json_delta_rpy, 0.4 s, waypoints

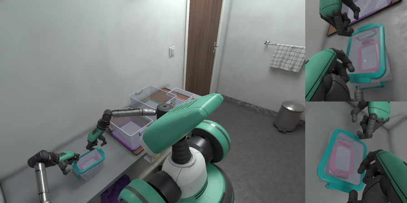R 592 105 112, 0 0 -100, 27 96 0, 22, tips 17 21 106, 17 73 108, 6 44 74, -10 40 66, -22 39 60. L 579 268 107, 0 -1 -100, -42 91 -1, 22, tips 16 -21 106, 17 -73 107, 7 -43 74, -10 -40 66, -22 -39 59. Base. Camera -157 349 866, 61 -59 -54, -72 -69 -6

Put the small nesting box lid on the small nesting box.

{"right": {"position": {"x": -12.1, "y": -9.5, "z": -1.8}, "rotation": {"roll": 0.3, "pitch": 0.2, "yaw": -8.9}, "thumb": {"thumb_x": -0.6, "thumb_y": 0.0, "thumb_z": 0.3}, "index": {"index_x": 0.2, "index_y": 0.5, "index_z": 0.2}, "middle": {"middle_x": 0.0, "middle_y": 0.0, "middle_z": 0.3}, "ring": {"ring_x": 0.0, "ring_y": 0.0, "ring_z": 0.2}, "little": {"little_x": 0.2, "little_y": 0.0, "little_z": 0.3}}, "left": {"position": {"x": 10.5, "y": -9.0, "z": -1.9}, "rotation": {"roll": 0.2, "pitch": 0.1, "yaw": -8.2}, "thumb": {"thumb_x": -0.1, "thumb_y": 0.2, "thumb_z": 0.0}, "index": {"index_x": -0.1, "index_y": 0.0, "index_z": -0.1}, "middle": {"middle_x": 0.0, "middle_y": 0.0, "middle_z": 0.1}, "ring": {"ring_x": -0.1, "ring_y": 0.0, "ring_z": 0.1}, "little": {"little_x": 0.2, "little_y": 0.0, "little_z": 0.1}}}
